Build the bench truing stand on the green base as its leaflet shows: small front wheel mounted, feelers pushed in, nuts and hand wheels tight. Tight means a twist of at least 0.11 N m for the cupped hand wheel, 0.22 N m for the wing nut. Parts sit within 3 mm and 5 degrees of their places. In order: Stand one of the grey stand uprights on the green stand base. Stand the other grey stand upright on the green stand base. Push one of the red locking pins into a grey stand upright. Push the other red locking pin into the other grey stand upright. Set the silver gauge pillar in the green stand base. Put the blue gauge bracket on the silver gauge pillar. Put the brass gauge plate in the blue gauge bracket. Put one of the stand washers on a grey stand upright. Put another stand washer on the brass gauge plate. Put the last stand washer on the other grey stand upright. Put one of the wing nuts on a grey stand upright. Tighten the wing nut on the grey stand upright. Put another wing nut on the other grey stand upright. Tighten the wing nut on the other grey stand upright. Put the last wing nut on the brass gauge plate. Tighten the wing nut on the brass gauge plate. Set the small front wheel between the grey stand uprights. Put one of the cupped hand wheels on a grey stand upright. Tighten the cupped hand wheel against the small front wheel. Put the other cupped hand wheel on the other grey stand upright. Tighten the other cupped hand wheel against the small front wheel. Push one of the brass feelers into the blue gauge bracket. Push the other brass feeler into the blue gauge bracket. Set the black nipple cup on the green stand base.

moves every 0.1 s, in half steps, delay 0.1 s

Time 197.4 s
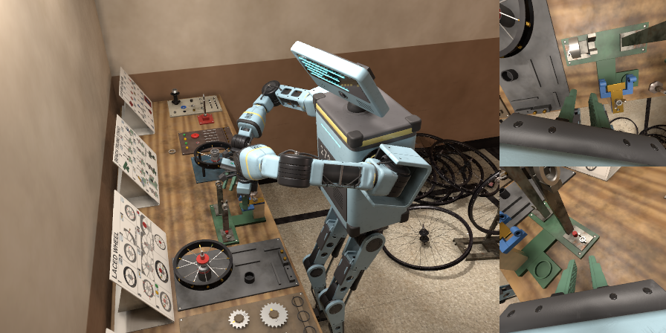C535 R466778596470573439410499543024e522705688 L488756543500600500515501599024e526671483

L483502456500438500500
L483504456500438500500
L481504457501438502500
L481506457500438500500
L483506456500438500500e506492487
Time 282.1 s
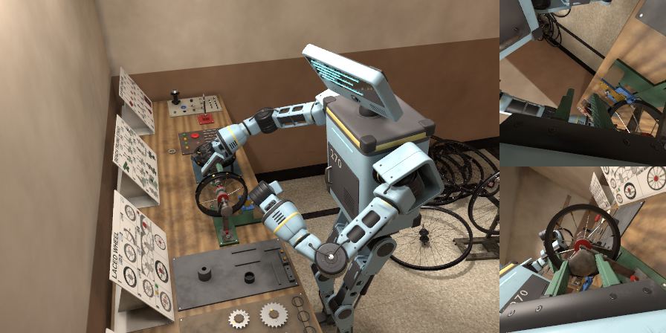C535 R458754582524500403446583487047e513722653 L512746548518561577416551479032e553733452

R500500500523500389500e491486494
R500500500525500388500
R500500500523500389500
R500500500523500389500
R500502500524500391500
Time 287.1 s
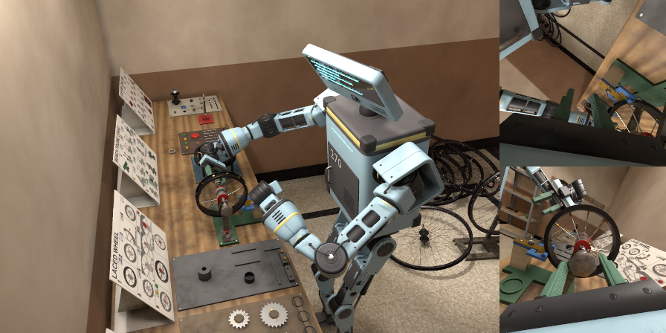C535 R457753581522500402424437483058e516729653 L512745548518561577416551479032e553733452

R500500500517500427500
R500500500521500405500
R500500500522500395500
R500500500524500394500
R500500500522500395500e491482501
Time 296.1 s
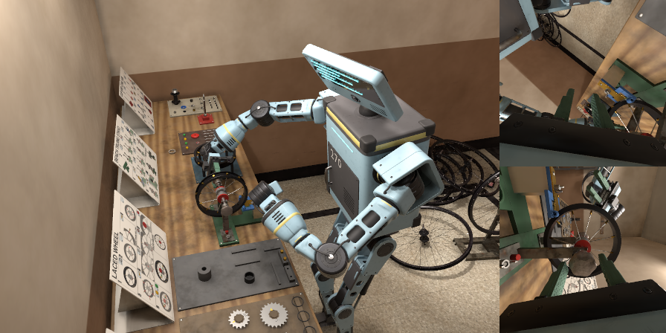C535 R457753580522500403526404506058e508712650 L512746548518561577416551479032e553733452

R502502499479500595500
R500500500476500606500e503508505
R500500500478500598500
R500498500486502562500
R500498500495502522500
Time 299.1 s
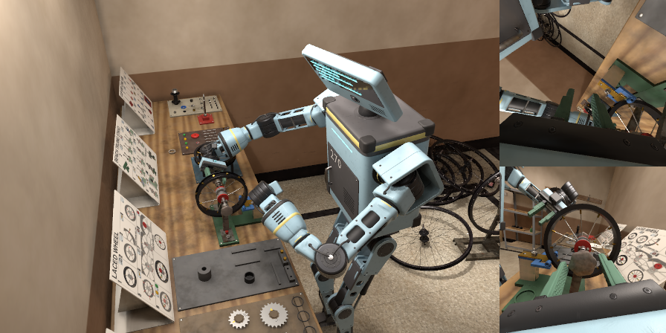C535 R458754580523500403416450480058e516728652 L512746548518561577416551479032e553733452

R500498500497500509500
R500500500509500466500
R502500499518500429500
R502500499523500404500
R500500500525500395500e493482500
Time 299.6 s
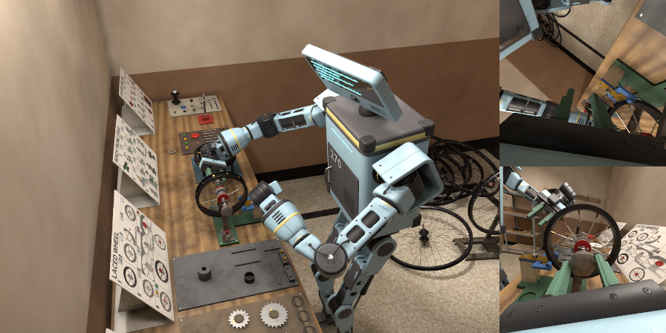C535 R458754580523500403407470478046e516729653 L512746548518561577416551479032e553733452

R500500500524500394500
R499500498524500394500
R499500498524500394500
R499500498524500394500
R499500498524500394500e490482499
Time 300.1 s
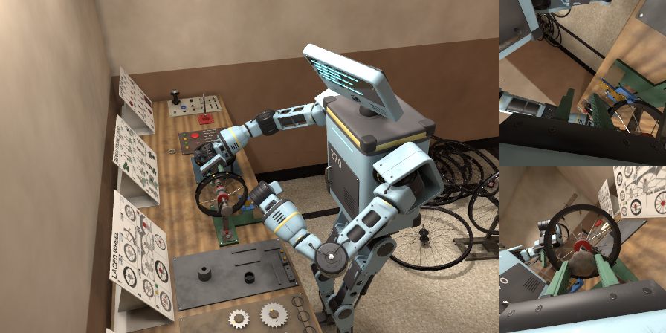C535 R458754580523500403426565482046e515725653 L512746549518561577416551479032e553733452

R499502498524500394500
R497502499525498395500
R497502499525498395500
R497502499524500394500
R497504499524500394500
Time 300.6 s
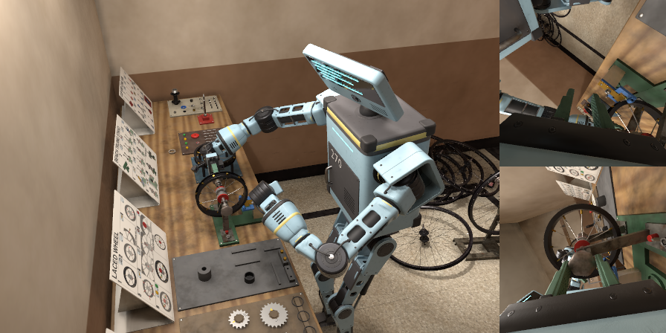C535 R458753580523500403505600501046e513721652 L512746548518561577416551479032e553733452

R497504499524500394500e491486497
R497504499524500394500
R497504499524500394500
R499504498526500394500
R499506498526500394500
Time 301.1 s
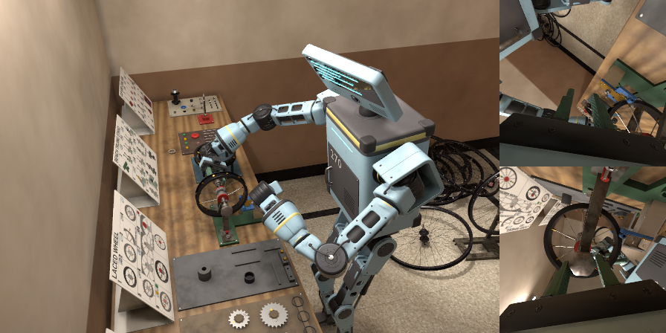C535 R458753580523499403590538521046e511718652 L512746548518561577416551479032e553733452

R499506498526500394500e493486493
R499506498525500395500
R500506500525500395500
R500506500526498394500
R502506499525498393500e491486489
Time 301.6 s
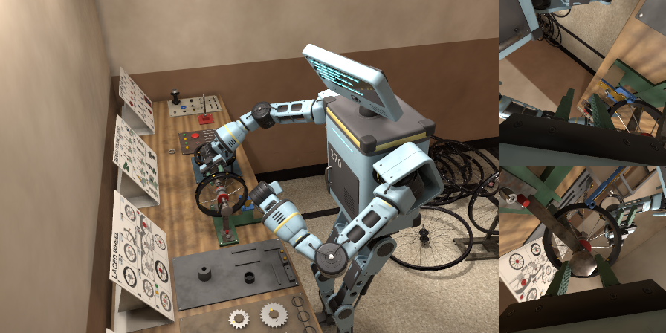C535 R458753580522499403579442519046e510715651 L512746548518561577416551479032e553733452

R502504499524498401500
R502504499514498438500
hold
hold
hold
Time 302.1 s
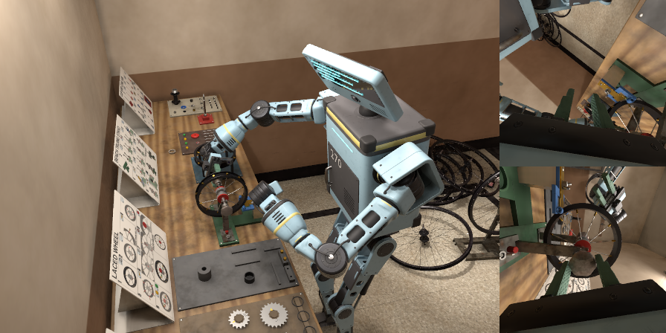C535 R458753580522500403534406508046e508712650 L512746548518561577416551479032e553733452

R503504501505498478500
R504506499508498464512
R504506499500498493500
R503504498491498534500
R500500500483498573500
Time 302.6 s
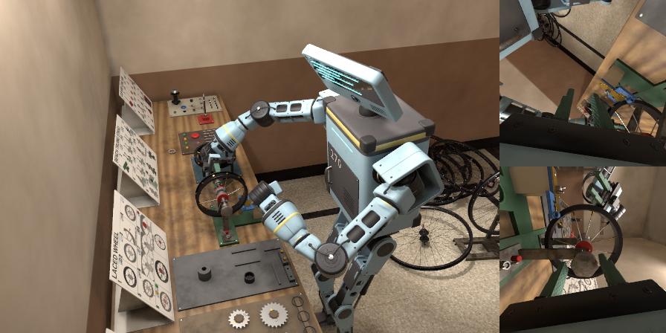C535 R458754580523500403526404507058e508712649 L512746548518561577416551479032e553733452

R500500500479500595500
R500500500475500605500e505508504
R500500500476500606500
R500500500475500605500
R500500500475502605500
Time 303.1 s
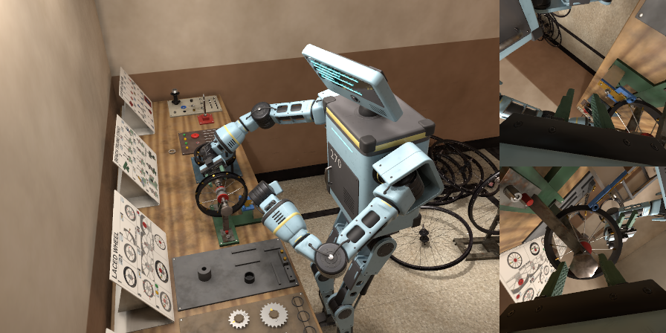C535 R458754580524500403590463522058e509715650 L512746548518561577416551479032e553733452

R501502502475502605500
R501500502476500606500e504508502
R500500500476500606500
R499500498475500605500
R500504500475502605500
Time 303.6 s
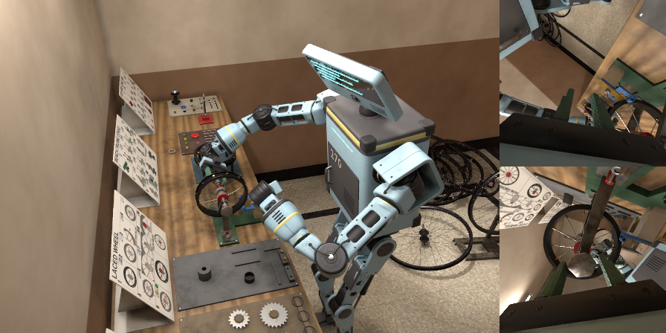C535 R458754580524500403578560519058e511718652 L512745548518561577416551479032e553733452

R500500500475502605500
R500500500476500606500e504508502
R500500500476500606500
R499500498475500605500
R500500500475500605500
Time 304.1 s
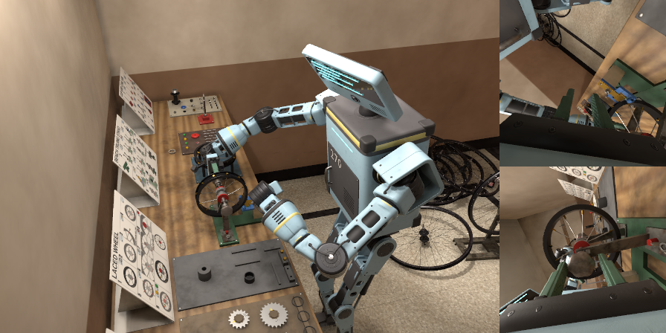C535 R458754580523500403491600498058e513721652 L512746548518561577416551479032e553733452

R500500500475500607500e506510501
R500500500474500606500
R500502500475500605500
R500500500475502605500
R500500500475502605500
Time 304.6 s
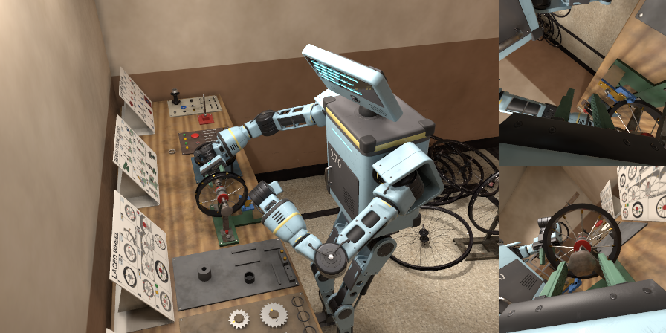C535 R458754580524500403413544479058e514725652 L512746548518561577416551479032e553733452

R500500500476500606500e503508498
R500500500476500606500
R500500500476500602500
R502502499480500582500
R500500500487500556480
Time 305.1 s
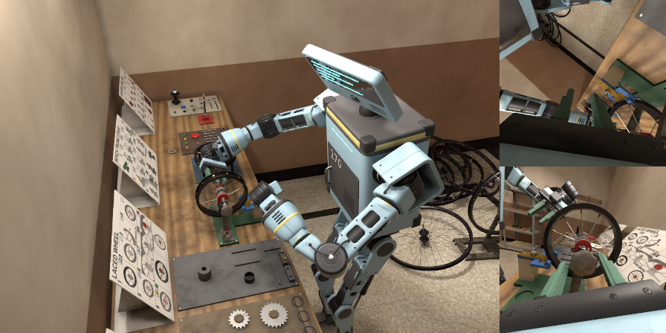C535 R458754580523499403416449480058e516729652 L512746548518561577416551479032e553733452

R500500500499500510500
R500500500509500466500
R503502501517498427500e494486502
R503502501522498402500
R503502501525498395500
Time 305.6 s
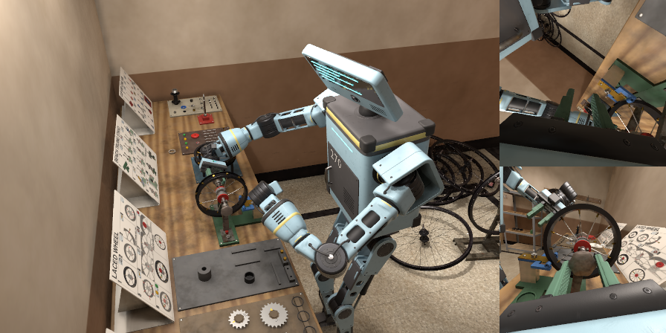C535 R458754580523499403411460479046e516729652 L512746548518561577416551479032e553733452

R502502499525498395500
R502502499524498394500
R500502500524498394500e492482498
R500502500525498395500
R500502500525498395500
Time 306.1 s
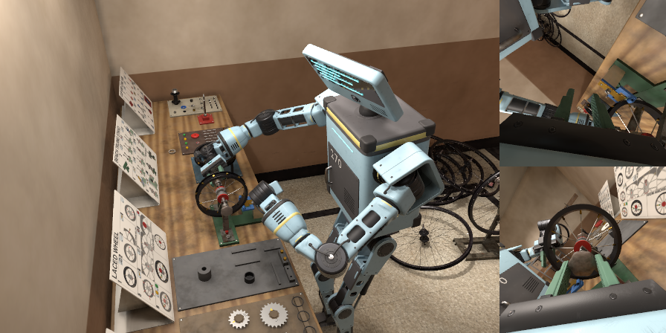C535 R458754580523499403420557481046e515725653 L512746549518561577416551479032e553733452

R499502498524498394500
R499504498524498394500
R497504499525500395500
R497504499524500398500e492484496
R497506499521500415500
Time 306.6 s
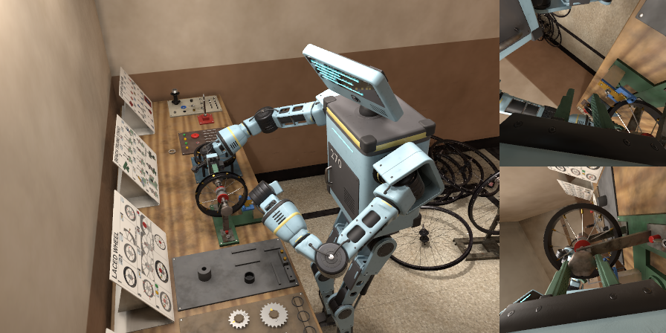C535 R458753580523499403514599502046e513722653 L512746548518561577416551479032e553733452

R497506499515500442512
R497506499504500488500
R497506499496500527500
R499498498494500528500
hold
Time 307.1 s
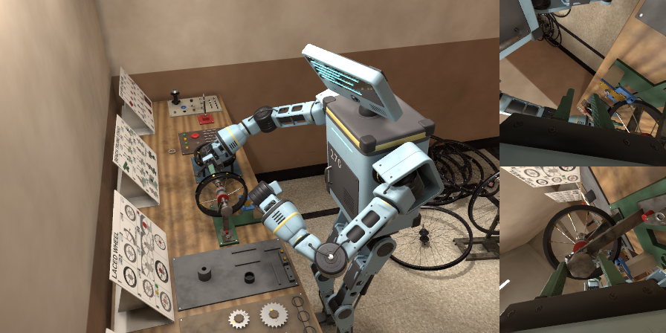C535 R458754580523499403537593508058e512720652 L512746548518561577416551479032e553733452

hold
hold
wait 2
R498500501490500543500
R498498501481502584500
R497498499476502599500
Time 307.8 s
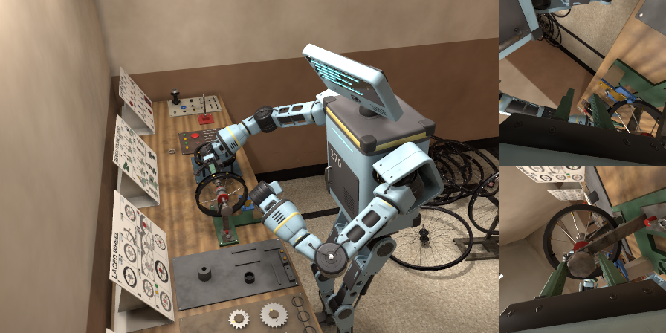C535 R458754580523499403521598504058e513721652 L512745548518561577416551479032e553733452

R498500501478502601500e504508502
R500502500478500601500
R500500500480500597500
R502500499482500579500
R500498500487500556500
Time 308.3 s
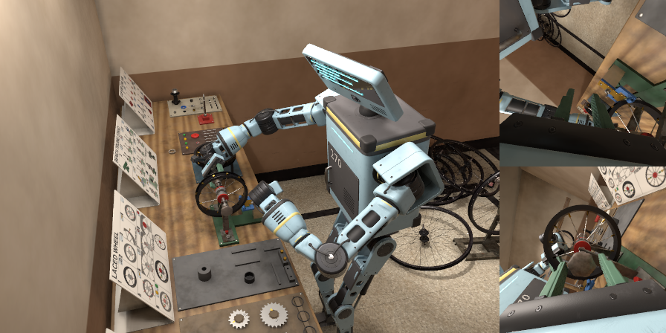C535 R458754580523500403441580486058e514724653 L512746548518561577416551479032e553733452

R500500500493500529500
R500500500498500511500
hold
hold
R500500500503500486460
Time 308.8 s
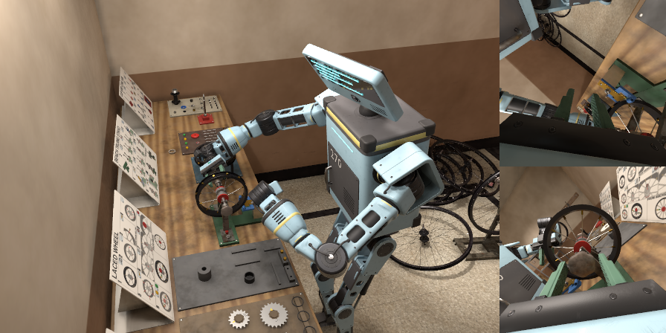C535 R458754580523500403417552481058e515725653 L512746548518561577416551479032e553733452

R500500500506500472460
R500500500507500460460
R497502499510500450490
R497502499513500446490e494488502
R497502499513500446490
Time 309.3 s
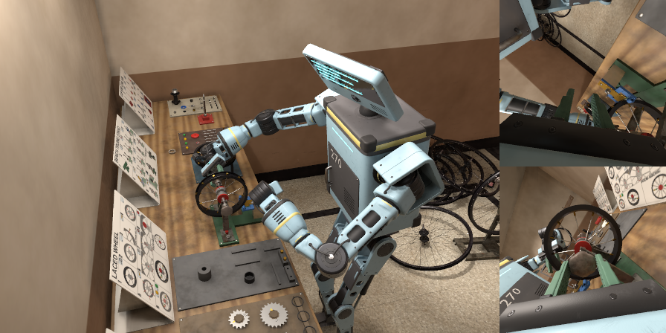C535 R458753580523499403435574484047e514724653 L512745548518561577416551479032e553733452

R497502499512500445500
R497502499512500445500
R497502499512500445500
R497502499512500445500
R497502499512500445500
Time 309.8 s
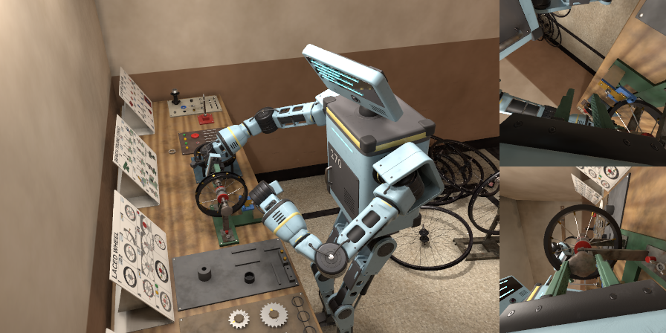C535 R458753580523500403479598495047e513722653 L512745548518561577416551479032e553733452

R497502499512500445500
R497502499512500445500
R497502499513500444500e495488496
R497502499512500445500
R497502499512500445500
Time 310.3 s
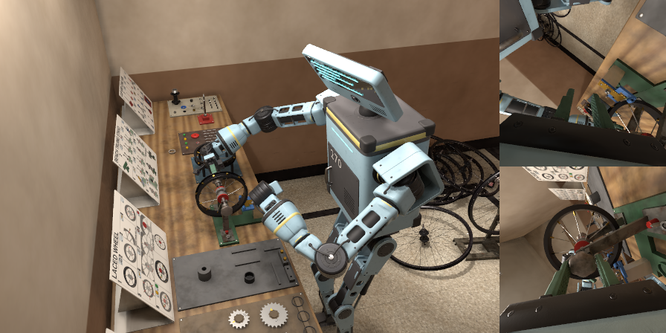C535 R458753580523500403531595507047e512720653 L512746548518561577416551479032e553733452

R497502499512502445500
R497502499512502445500
R497502499512502445500
R497502499513502446500
R500500500497500507500
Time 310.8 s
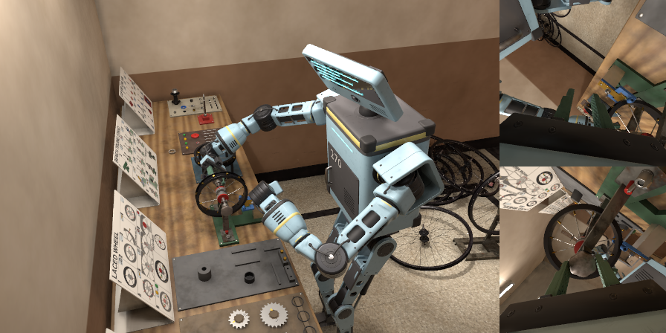C535 R458753580523499403569571516047e512719652 L512746548518561577416551479032e553733452

R500500500
R500500500
hold
hold
R500500500502500492500
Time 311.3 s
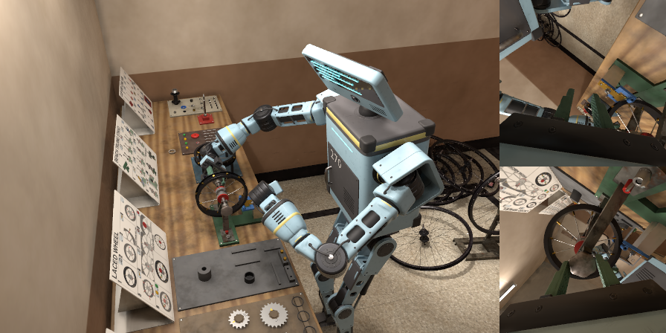C535 R458753580523499403570569516047e512719652 L512745548518561577416551479032e553733452

R500500500505500485500
R500500500503500486500
hold
hold
R500500500502500499513 L502508489495498492491
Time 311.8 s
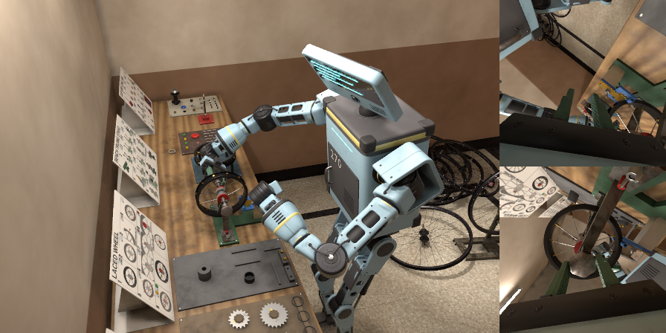C535 R458753580523499403575563517047e512719652 L512746548518561577416551479032e553733452

R499500503 L506516477485496481500
R499500520 L512526463475494469500
R500498540 L514534455469490460500
R510492548 L513534451466490460500
R525486546 L513530454467490464500
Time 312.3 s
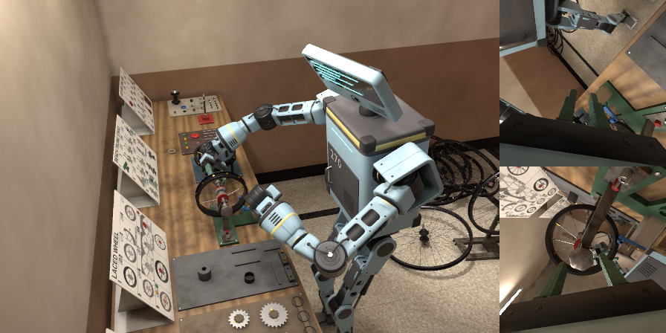C535 R458753585523500403576563518060e512718654 L515752540530568567433565464023e552730451

R530482535 L511526459469490470500
R528486527 L511526462471492474500
R516492513 L511526459468490473500
L512530456464488471500
L510526460466490474500
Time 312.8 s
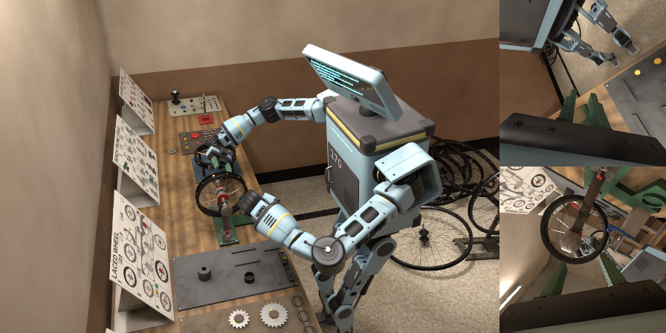C535 R464750593523500403576563518060e518715665 L518758530544574551455567441023e550726451

R500500500 L509522463470492479500
L511526459465490480500
L511528455460488479500e489484502
L510524460464488481500e489482505
L508522464466490484500e489478502
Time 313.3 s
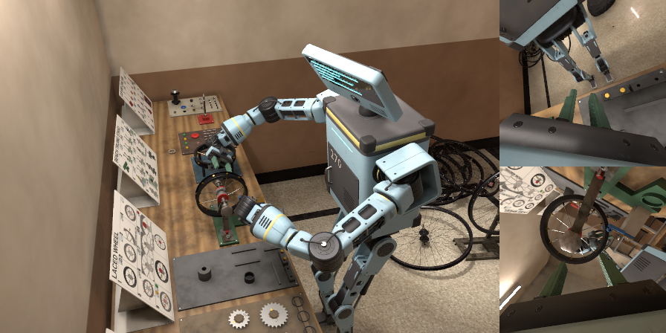C535 R464750592523500403576563518060e518715665 L521766517558576530478549416023e548723451

L509524458461490485500e486472504
L511530452456488484500e484470508
L512528449451488484500e481462510
L511526452452488486500e480462513
L508520464465490490500e486478512
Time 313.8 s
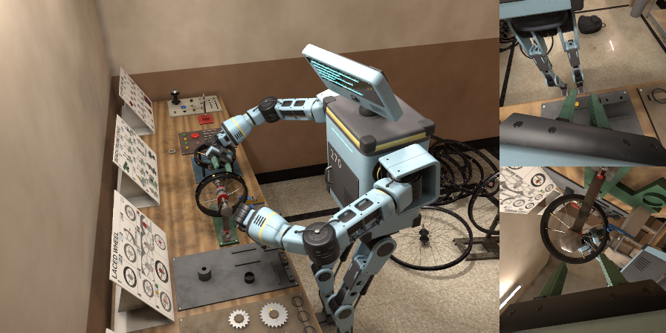C535 R464749592523500403576563518060e518715665 L524773507567574509492520402023e544715453

L504510476478496495500e494490509
L502506489489498498500e497494507
L502504496494500499500e496492505
Le495488503
hold
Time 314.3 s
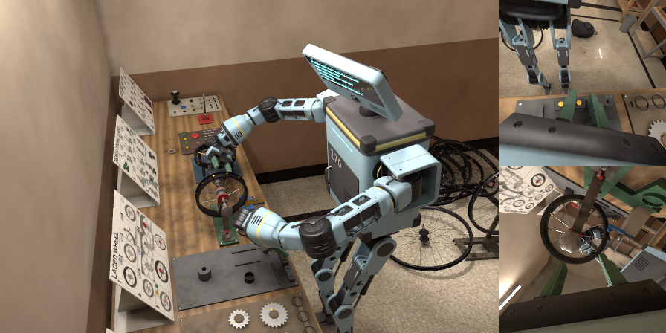C535 R464750592523500403576563518060e518715665 L525776501571570498498500400023e542712455

L500500500
hold
hold
hold
L500518500500498500500
L499534503
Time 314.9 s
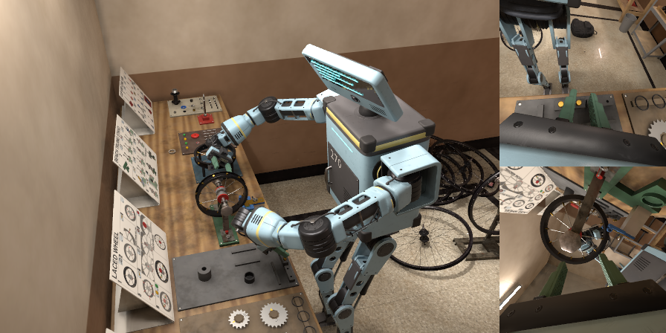C535 R464750592523500403576563518060e518715665 L525776501571571498498500400023e541711456

L499538503501498502500e498514508
L498530501
L500518500
hold
hold
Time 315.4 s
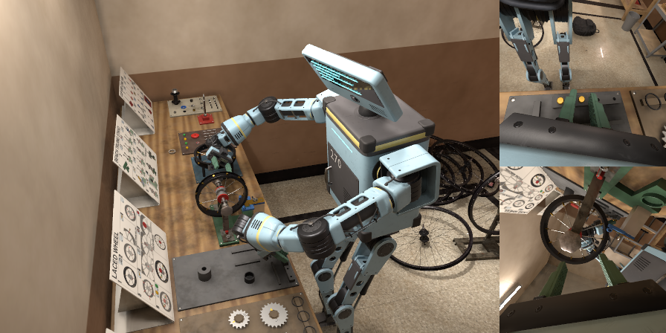C535 R464750592523500403576563518060e518715665 L525784501570571500499500400023e541714457

L500500500500500500477
hold
hold
hold
hold
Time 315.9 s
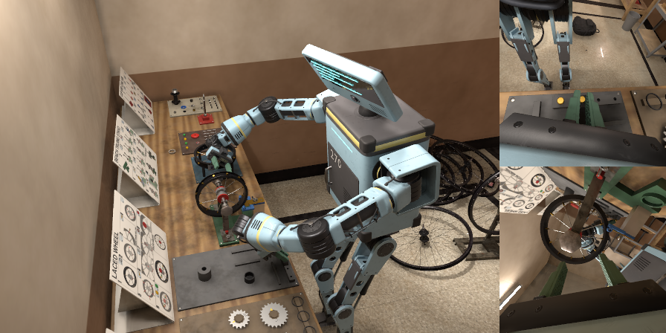C535 R464750592523500403576563518060e518715665 L525784501570571500499500400011e541715457

hold
L500478500
L498456501501500502500
L493450507509504506500
L487454516520510513500
L479456526534514519500
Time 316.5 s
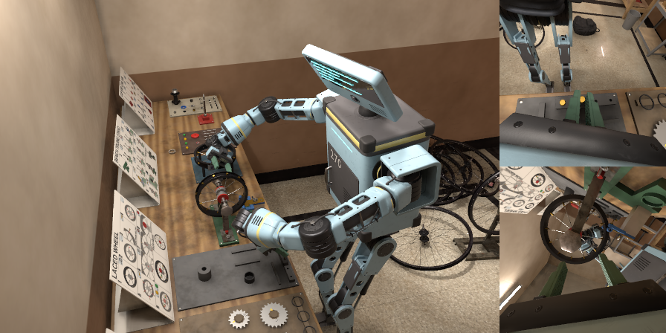C535 R464750592523500403576563518060e518715665 L525777502568573501498503400011e542711455

L471456533543518525500
L469460537544522531500e512480475
L469466537544524534500e512484475
L468470538542524535500e513494477
L468476538541524537500e515502478
